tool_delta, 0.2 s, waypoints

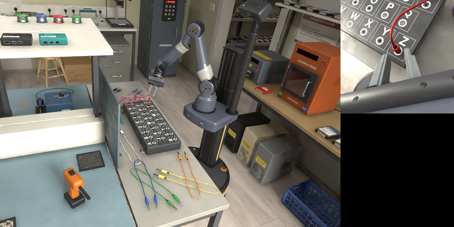R -30 826 1573, -24 74 -63, -93 2 37, 27. Base. Camera 924, 6 52 85, 99 -12 0

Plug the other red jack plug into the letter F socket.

R508500454500500500502
